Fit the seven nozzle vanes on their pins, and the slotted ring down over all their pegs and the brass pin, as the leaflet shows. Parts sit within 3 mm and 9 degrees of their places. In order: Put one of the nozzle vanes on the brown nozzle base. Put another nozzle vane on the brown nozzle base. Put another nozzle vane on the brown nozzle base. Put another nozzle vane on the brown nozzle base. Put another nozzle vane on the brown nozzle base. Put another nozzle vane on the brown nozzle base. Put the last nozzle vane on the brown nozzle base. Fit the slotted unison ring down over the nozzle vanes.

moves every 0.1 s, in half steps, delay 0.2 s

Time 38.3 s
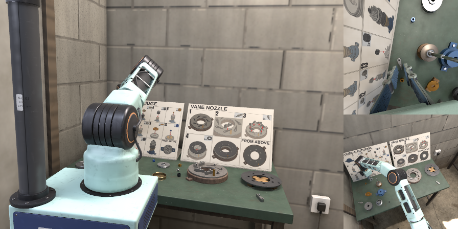C510 R445600571500600500522500403021e477503493

R506520502
R508528502500502500500
R506526502
R504520500500502500487
R500512500
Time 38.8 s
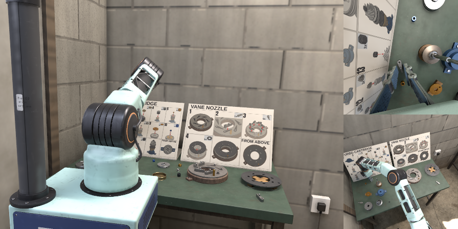C510 R446604571500600500521500402021e477505494

R500504500
hold
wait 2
R500500500500500500490
hold
hold
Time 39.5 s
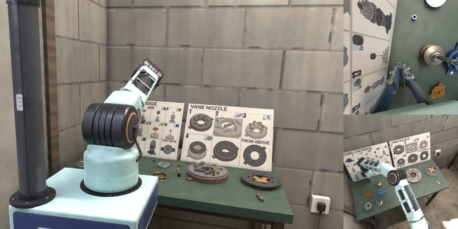C510 R446606571500600500520500402011e477506494

R500474500
R506444498
R525422490
R549424481500502500500e540450472
R580448471500504500500e562452464
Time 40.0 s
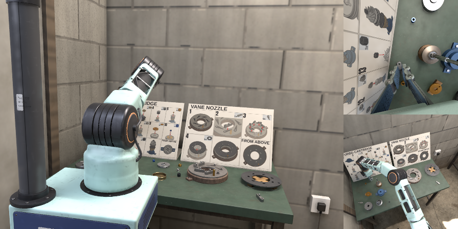C510 R446600571500600500520500402011e477503493

R606478462498506500500e574460457
R620496457498508502500
R625500454498508500500
R625500454498506500500
R627500454498506498500
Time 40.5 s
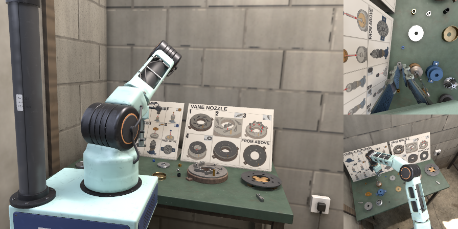C510 R469589562500600501516501401011e494490482

R627500454498506498500
R625500454500506500500e561492450
R623500454500508500500e559498452
R627500454498508500500
R625500454498506500500
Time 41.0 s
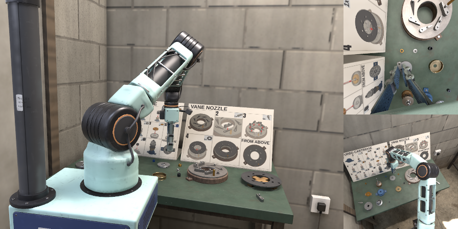C510 R503589549500600500510500401011e511485468

R624502456500506498500
R610510461500506498500
R590518469500506500500
R561522478
R533520488
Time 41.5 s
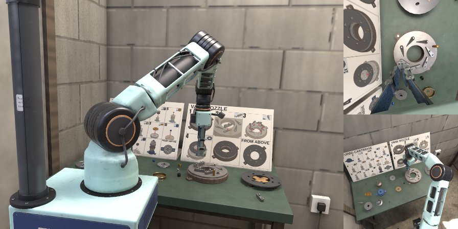C510 R536590537500600500504500400011e523486457

hold
R502504500500500498500
hold
hold
hold
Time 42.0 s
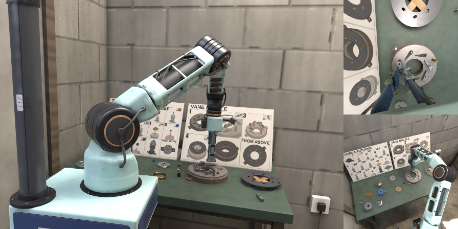C510 R545594534500600500502500400011e527489455

R500502500
R500506500
R500510500
R500510500
R500510500
R500510500
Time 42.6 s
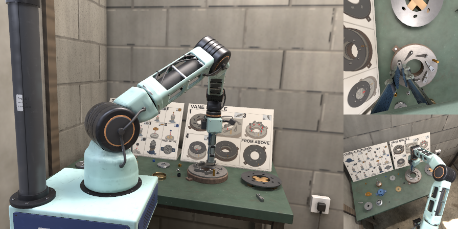C510 R545595534500600500502500400011e527489455

R500512500
R500510500
R500508500
R500506500
hold
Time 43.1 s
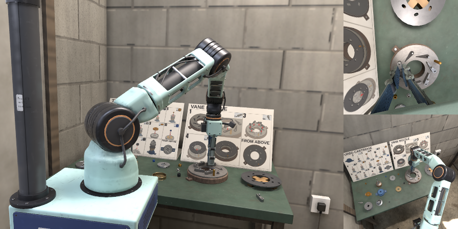C510 R545598534500600500502500400011e527490456

hold
R500502500500500500510
hold
hold
hold
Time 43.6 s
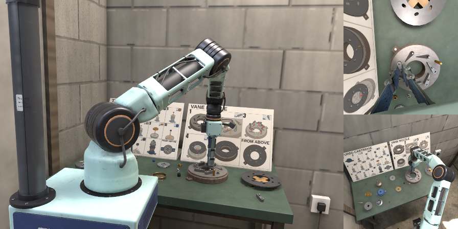C510 R545599534500600500502500400018e527491456

R500486500
R500464500e499488490
R490452499
R474456500500502502500
R444470499500508502500
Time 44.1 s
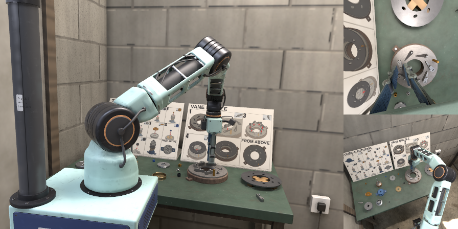C510 R545595534500600500502500400021e527489455

R412488499502512504500
R384498497504514506500
R368500498504516506500
R362500496502518508500e460466506
R362500496502518508500e462472508
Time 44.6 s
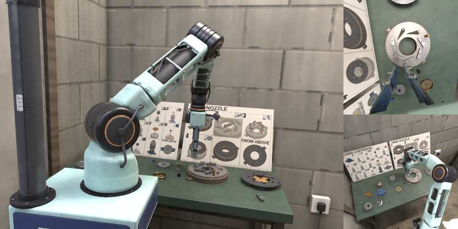C510 R523589534497600503493503400021e521480453

R362500496502518508500
R360500498502518508500
R360500498503518510500
R362500498503518510500
R362500498502516508500
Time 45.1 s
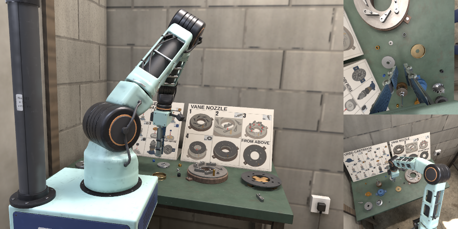C510 R489589533493600506478504403021e508471456

R362500498502516508500
R362500498503518510500
R360498496503518510500
R360498496503516510500e439500526
R362500498501516510500
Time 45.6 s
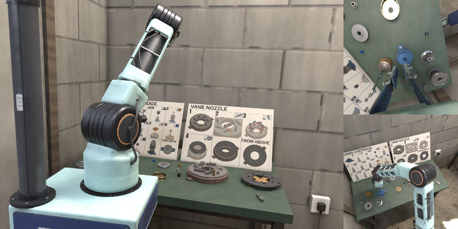C510 R447589533486598510460504409021e491467463

R362500498501516510500
R364502498503516510500
R386512499502514508500
R416532499500510506500
R448544501500506504500
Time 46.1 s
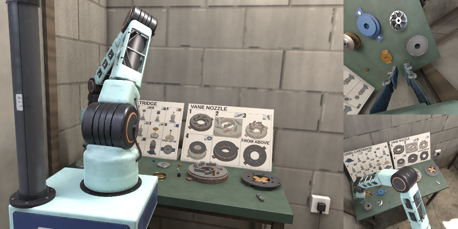C510 R413589533481597513447501415021e472468470

R478544501
R496532500502502502500
hold
hold
R500498500
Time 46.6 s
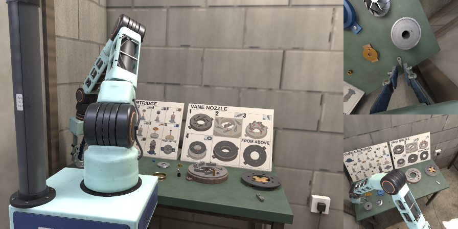C510 R400599533479597515442500418021e462473475

hold
R502508498
R504520496
R506528494
R504526496
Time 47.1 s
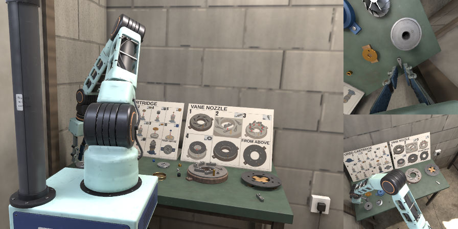C510 R400599532479597515442500418021e462473476

R502518498500500500486
R500510500
hold
hold
hold
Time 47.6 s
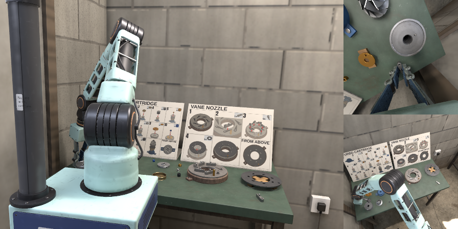C510 R401605531479597515442500418012e461475477

hold
R500474500
R504446500
R518426497
R538422498498502500500
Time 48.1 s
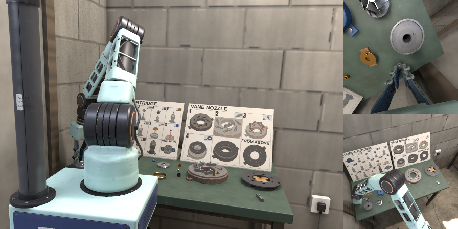C510 R401601532479597515442500418011e461474476

R572448498498504500500
R604480498498506500500e570480468
R628498496500506500500e580486467
R638500496500506500500
R640500494498506500500
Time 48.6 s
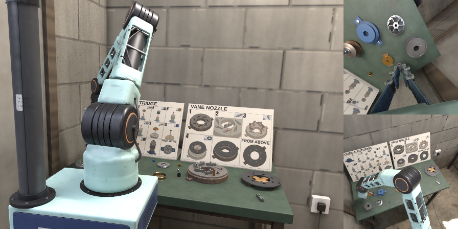C510 R416588531479597516440500420011e473465466

R640502496498508500500
R640502496498508498500
R638500496500506498500
R640500496500506498500
R640502494500508498500
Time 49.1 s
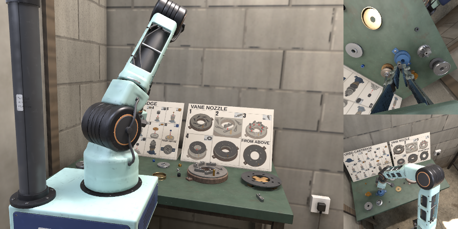C510 R457588529480596517435500424011e494463456

R638502494500508500500
R638500496498508500500e564522466
R640500496498506498500
R640500496500506498500
R640500496500508498500
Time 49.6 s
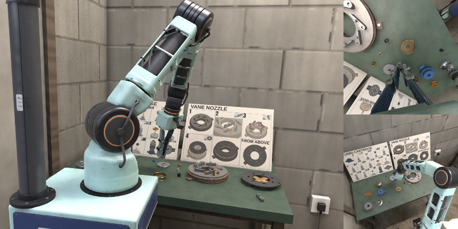C510 R495588527481597518430499429011e511467445

R640500496500508498500
R638500498500506500500
R634502496502506500500
R622510497500508498500
R602518498500506498500e536544498
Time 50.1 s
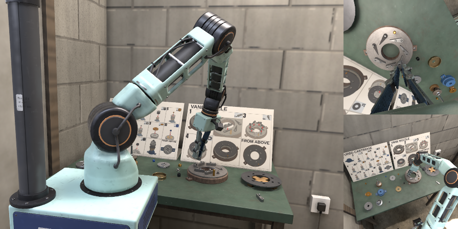C510 R533588526482596519426499433011e525476439

R566522500e528536500
R536522500502502498500e516522501
R512512499
R502504500
hold
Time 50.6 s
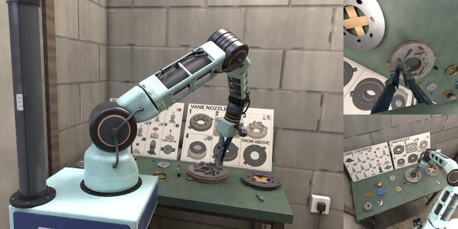C510 R553593525483596520423500436011e534486438

hold
hold
R498502500500498500500
R498506502500496500500
R498510502
R500510500
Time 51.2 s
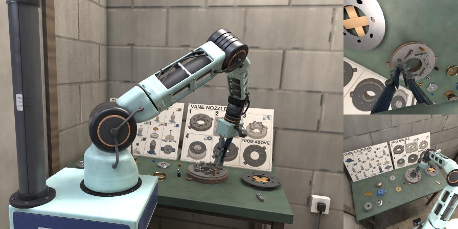C510 R553593525483597520424500436011e534486438

R500510500
R500510500
R500500500
hold
hold
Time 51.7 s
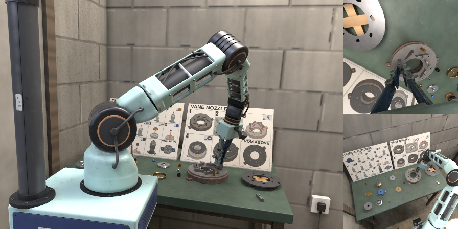C510 R553595525483597520424500435011e535487439

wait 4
R498498500
R498494500
hold
hold
R500502500
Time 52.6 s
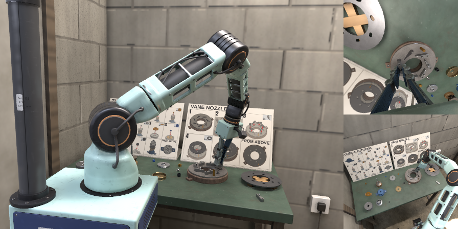C510 R553594525483597520424500435011e535487439

R500506500
R500508498
R500510500
R500500500
hold
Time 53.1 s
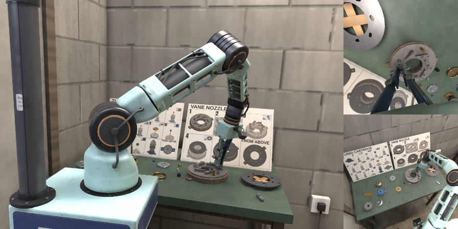C510 R553595525483597520424500435011e535487439

hold
hold
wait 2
R502496498
hold
hold
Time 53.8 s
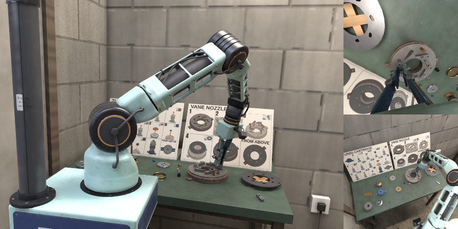C510 R553595525483597520424500435011e535487439

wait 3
R500502500
hold
R500504500
R500506500
R500508500
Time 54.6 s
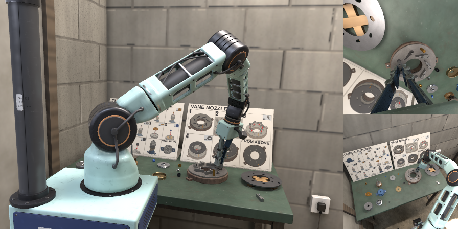C510 R553595525483597520424500435011e535487439

R500510500
R500510500
R500508500
R500506500
hold
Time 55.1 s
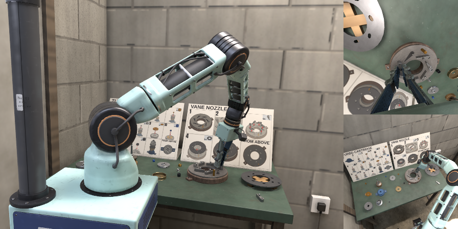C510 R553597525483597520424500435011e535488439

hold
R500500500
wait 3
R500500500500500500510
hold
hold
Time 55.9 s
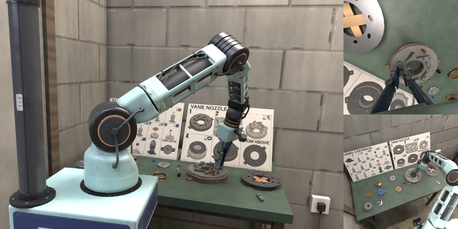C510 R553598525483597520424500435011e535488439

hold
hold
R500494502
R500486500
R500474500
R502466498
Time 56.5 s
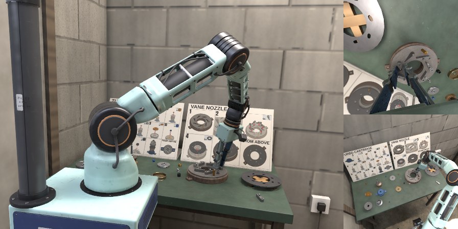C510 R553597525483597520424500435021e535488439

R509472483496504500500
R518484465494510498500
R532494440492516496500
R545496419488522495500
R554500407486524495500
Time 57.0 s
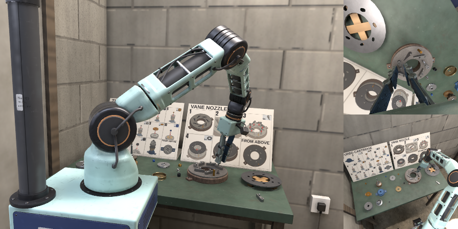C510 R555591521484597518422499437021e533483436

R556502402486526495500
R556508400486526493500
R554518401486526493500
R552528407486526493500e503496478
R551534413487524491500
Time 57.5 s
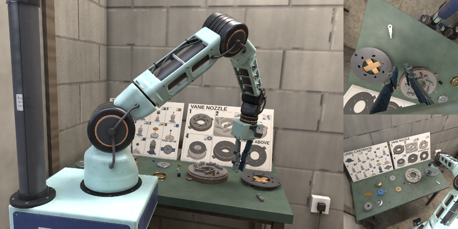C510 R568591497493599509410497457021e530476428

R536532436492516492500
R523526457494510494500
R513514479
R504504494
hold
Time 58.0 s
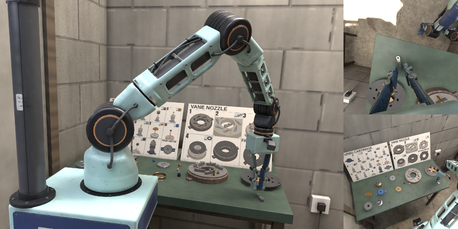C510 R579599476500600501404500474021e531476424

hold
R500514496500502500500
R500528494500504500500
R502532494
R502524498500502500486
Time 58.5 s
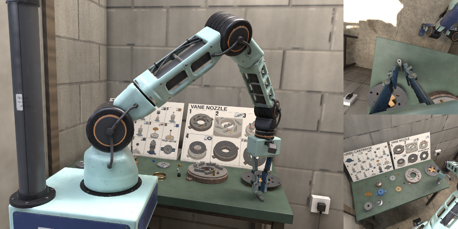C510 R580601475500600500403500475021e532477424

R500514500
R500506500
hold
hold
R498484500
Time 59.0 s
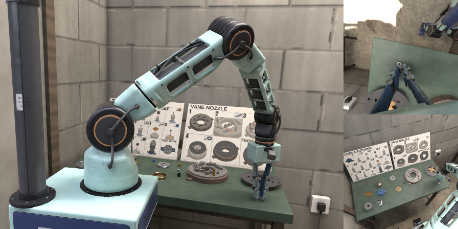C510 R580606475500600500403500476011e534479425

R496462504
R485438521500506500500
R468430542500512500500
R448446571500520500500
R433470590500528500500
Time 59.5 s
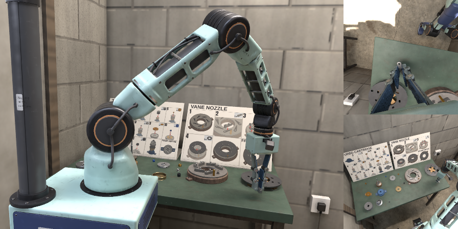C510 R578596477500600501402500480011e530475424

R426488603500532502500
R422496607500534502500e476506566
R426502601500532500500e478510563
R433504590502528500500
R452508565502520500500
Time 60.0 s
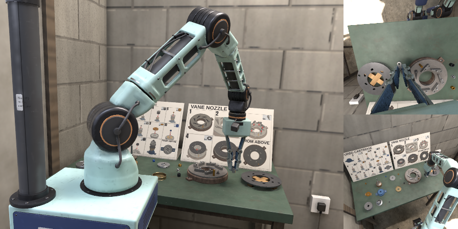C510 R561590500500600500400500504011e521471439

R470514540502512500500
R487514519
R496510506
R500506500
R500504498500502500500
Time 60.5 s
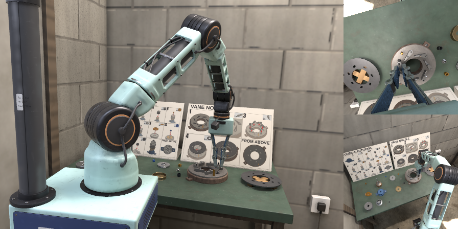C510 R550593516500600500402500520011e518474449

hold
hold
R502500500500498500500
R500502500500492500500
R500506500500490500500
R498510500500492500500
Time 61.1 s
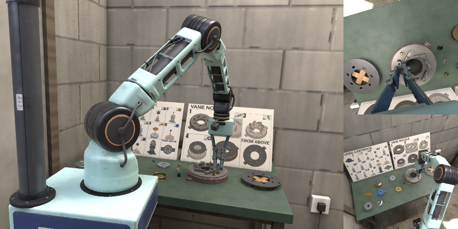C510 R550594516500600500402500520011e518474450

R498510500
R500510500
R500510500
R500510500
R500510500
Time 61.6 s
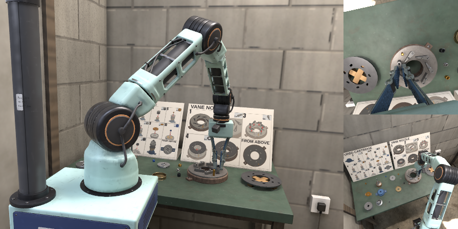C510 R550596516500600500401500515011e519475450

R500508500
hold
R500502500
hold
hold
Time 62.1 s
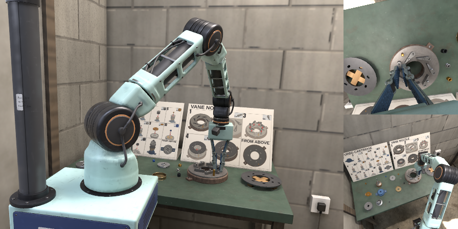C510 R550598516500600500401500515011e519476451

R502502500500500500510
hold
hold
hold
R498490500
R498472500
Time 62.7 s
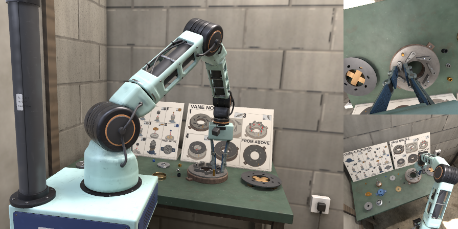C510 R550599516500600500401500515021e519476451

R500464500
R502466500
R514478499500500502534
R538490496
R570498492498502500500
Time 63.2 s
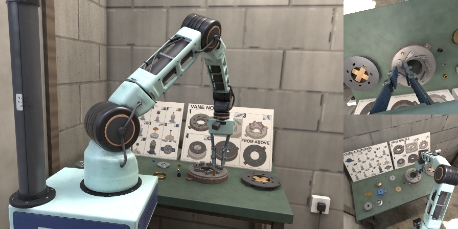C510 R550592516500600500401500515021e518473449

R600500490498504500500
R606508490
R596522490502502500500
R566532494502502498500e536546500
R534534496
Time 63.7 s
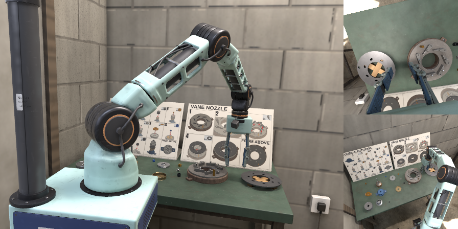C510 R567591514500600499401500516055e526482449

R512526499
R502512500
hold
R500500500
hold
